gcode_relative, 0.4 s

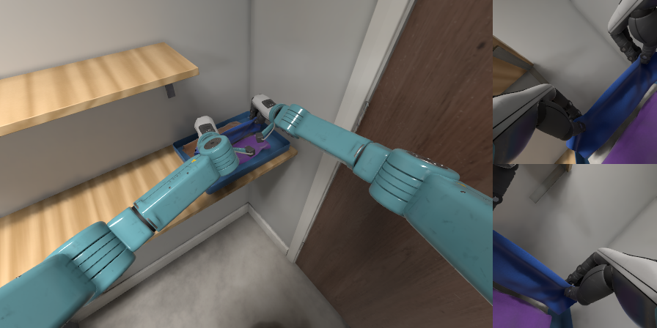R 755 -108 114, 51 17 -84, 80 26 53, 0, tips 14 36 124, 24 47 124, 4 48 125. L 667 53 112, 51 16 -85, -81 -26 -53, 0, tips 16 -36 124, 22 -48 125, 4 -48 124. Base. Camera 140 -9 562, 67 -8 -74, -12 -99 0

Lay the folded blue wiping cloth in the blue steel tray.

T1 G91 G1 X-1.4 Y-1.2 Z-13.7 A-0.7 B1.0 C0.0 S0.4
T2 G91 G1 X-2.0 Y-1.0 Z-14.2 A-0.3 B1.1 C0.1 S0.4
